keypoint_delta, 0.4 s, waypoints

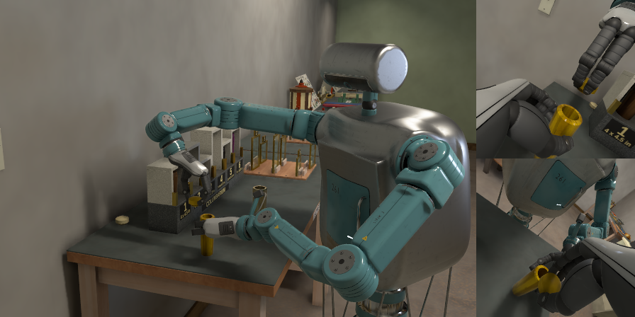R -114 457 1337, 0 100 0, 86 0 -50, 30, tips 16 23 124, 22 69 125, 4 69 126. L -79 532 1317, -34 37 86, 93 0 37, 34, tips 15 -22 124, 21 -71 125, 5 -71 125. Base. Camera 612, 0 25 97, 100 -1 0

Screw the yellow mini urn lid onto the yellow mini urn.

R507499496511499482493499518t501515496i499490498m501494498 L500500500486500494514500505t501484496i500511497m500504499
